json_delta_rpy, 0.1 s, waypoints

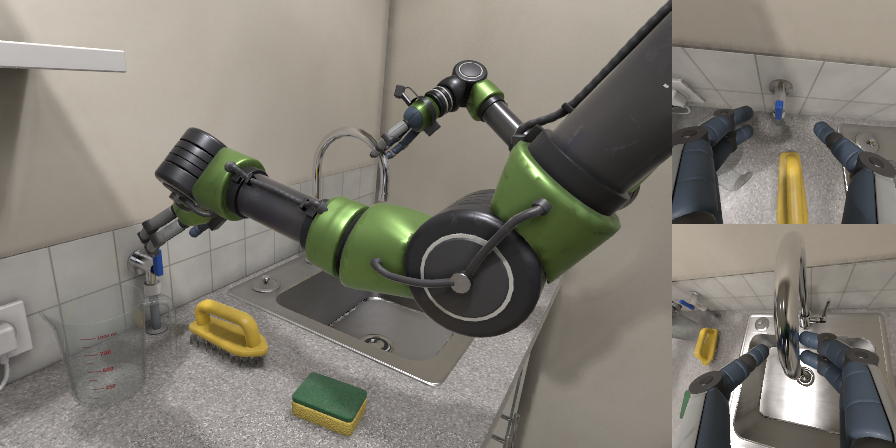R 654 -263 484, 65 24 -72, 19 -97 -16, 33, tips 0 -25 145, 12 25 147, -12 25 146. L 788 173 372, 74 0 -67, -1 -100 0, 65, tips 0 42 145, 12 -41 146, -12 -41 146. Camera 197 566 630, 53 -78 -32, -82 -58 4

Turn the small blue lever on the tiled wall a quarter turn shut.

{"right": {"position": {"x": -17.5, "y": -6.5, "z": 2.9}, "rotation": {"roll": -0.1, "pitch": 0.2, "yaw": -0.7}, "grip": 0.40, "thumb": {"thumb_x": 0.0, "thumb_y": -12.3, "thumb_z": 0.0}, "index": {"index_x": 0.0, "index_y": 12.0, "index_z": 0.0}, "middle": {"middle_x": 0.0, "middle_y": 12.0, "middle_z": 0.0}}, "left": {"position": {"x": 9.9, "y": 0.6, "z": -7.5}, "grip": 0.45, "thumb": {"thumb_x": 0.0, "thumb_y": -5.0, "thumb_z": 0.0}, "index": {"index_x": 0.0, "index_y": 5.0, "index_z": 0.0}, "middle": {"middle_x": 0.0, "middle_y": 5.0, "middle_z": 0.0}}}
